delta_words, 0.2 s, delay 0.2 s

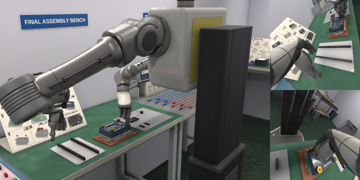R -40 544 1289, 0 100 0, 8 0 -100, 6, tips 16 35 134, 17 66 135, 7 49 68, -11 46 60. L -330 504 1074, 0 100 0, -3 0 -100, 84, tips 11 -1 133, 26 -101 135, 7 -101 135, -11 -43 71. Base. Camera 1418, 0 28 96, 100 0 0

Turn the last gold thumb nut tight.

R up 1 ccw 38 open 3t500498500i500502499m500500500r500500500 L right 0 open 1t500500500i500500500m500500500r500500500 B500500500
